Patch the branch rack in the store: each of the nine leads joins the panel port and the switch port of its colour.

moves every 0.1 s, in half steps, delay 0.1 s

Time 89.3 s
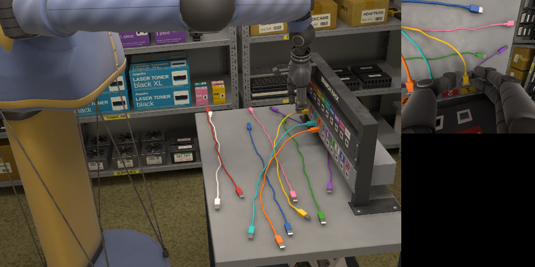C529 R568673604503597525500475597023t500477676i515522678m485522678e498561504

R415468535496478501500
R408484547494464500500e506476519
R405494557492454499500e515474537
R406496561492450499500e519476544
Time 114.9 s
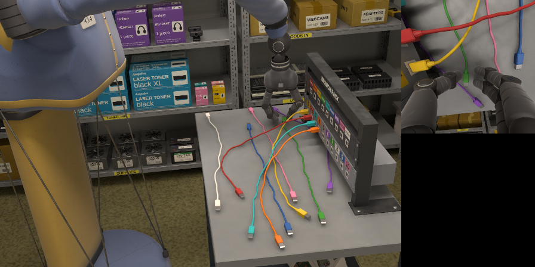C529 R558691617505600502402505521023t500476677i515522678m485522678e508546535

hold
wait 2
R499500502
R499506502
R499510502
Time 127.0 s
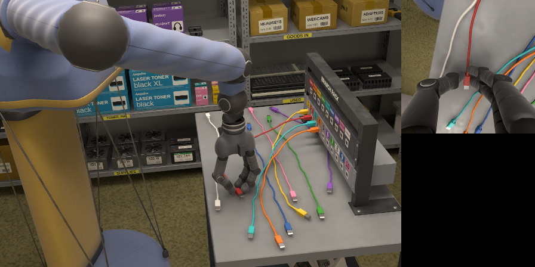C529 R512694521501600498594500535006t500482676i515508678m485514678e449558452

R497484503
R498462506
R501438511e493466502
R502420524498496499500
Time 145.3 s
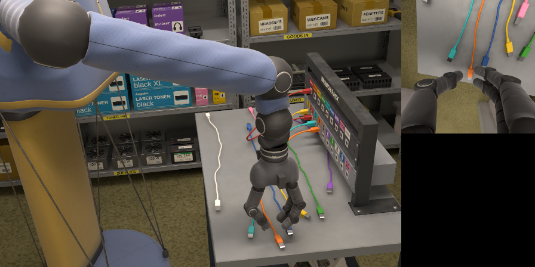C529 R531685470500600497598500522022t500477676i515522678m485522678e436553445

R499504504
hold
hold
R499496502
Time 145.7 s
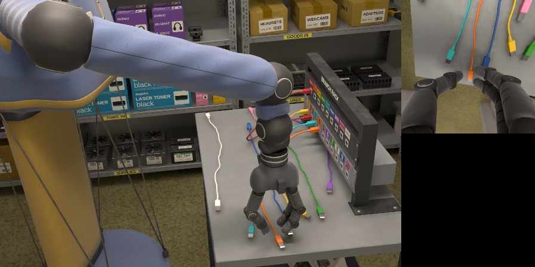C529 R531687470500600497598500520022t500477676i515522678m485522678e436554445

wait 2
R499496504498502499500
hold
R497496501500500500500
R497496501
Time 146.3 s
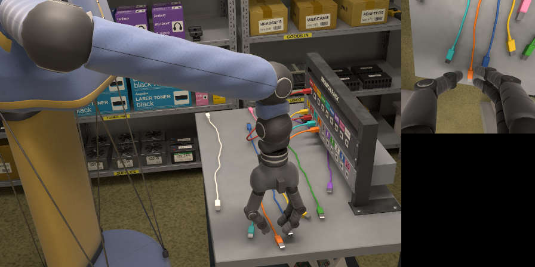C529 R531687470501600496598500519022t500477676i515522678m485522678e436554445

hold
R499498504500498500500
R499502504500490500500
R501506504500480500500
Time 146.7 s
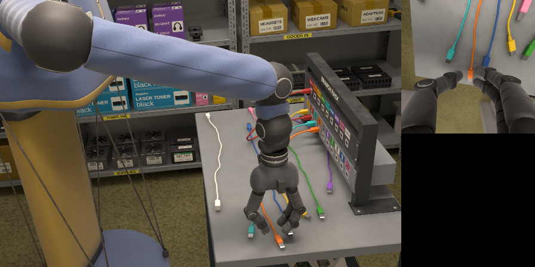C529 R531687470500600497598500520022t500477676i515522678m485522678e436554445

R500506506500476500500
R500506506498476499500e497526495
R499508504
R497510501500494500500
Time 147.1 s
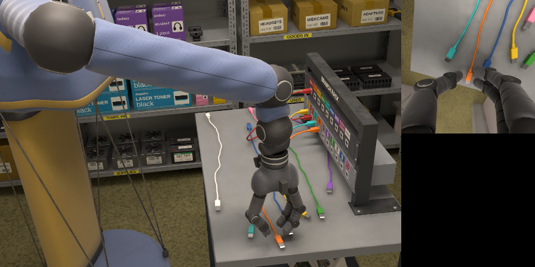C529 R532689471501600497594500535022t500477676i515522678m485522678e437556445

R499508502
R499508504
R499508504
R499508502
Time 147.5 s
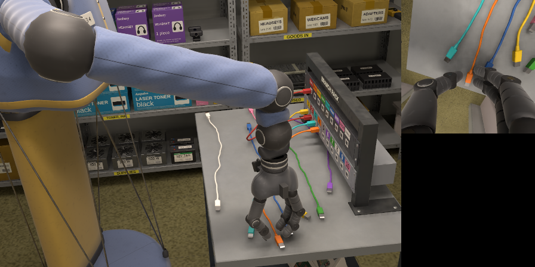C529 R532692471501600497593500538022t500477676i515522678m485522678e437559445

R497508501
R497508501
hold
hold
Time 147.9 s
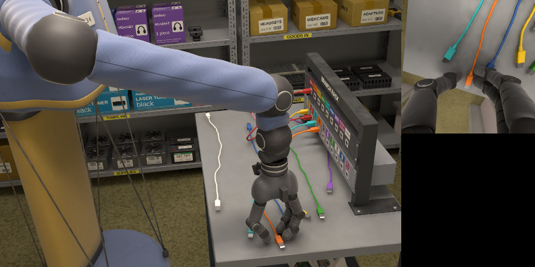C529 R532694471501600497593500537022t500477676i515522678m485522678e437560445

hold
R503496505500514500500
R507496504500528500500
R509496505500530500500
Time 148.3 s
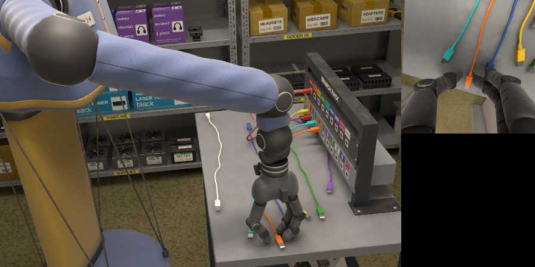C529 R532694471501600497594500534022t500477676i515522678m485522678e437560445

R507498504500524500500
R503496503498516499500
R499496502498508499500
R496496501
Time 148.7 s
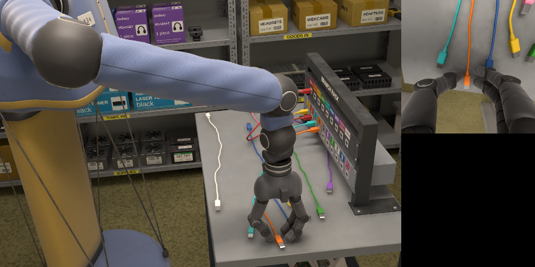C529 R533694471500600496599500516022t500477676i515521678m485522678e439562445

R493496502500498500500
hold
hold
hold
R497498501500498500500
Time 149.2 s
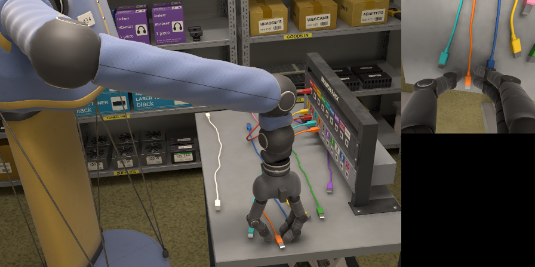C529 R533694471500600497599500517022t500477676i515521678m485522678e438562445

R495500503500496500500e502502501
R495502503e502502501
Re502504501
hold
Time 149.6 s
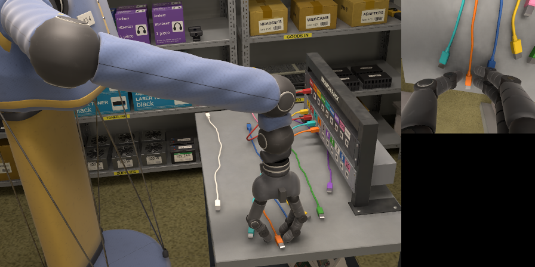C529 R532695471501600497598500519022t500477676i515522678m485522678e438561445

Rt500499500
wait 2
R497502503t500504500i500496500m500495500
R497504503
Ri500496500m500495500
